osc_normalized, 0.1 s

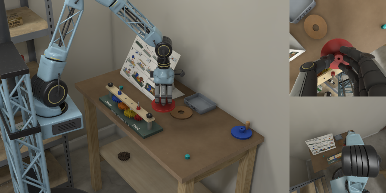R 586 -150 162, 0 -4 -100, -51 -86 3, 25, tips 0 -22 175, 30 14 176, 0 27 179, -30 14 176. Base. Camera -333 -1745 1321, 39 76 -53, 89 -46 0

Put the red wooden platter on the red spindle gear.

[-0.115, 0.089, 0.049, -0.001, 0.000, 0.096, 0.86, 0.000, 0.000, 0.000, 0.000, 0.000, 0.000, 0.000, 0.000, 0.000, 0.000, 0.000, 0.000, 0.000, 0.000, 0.000]
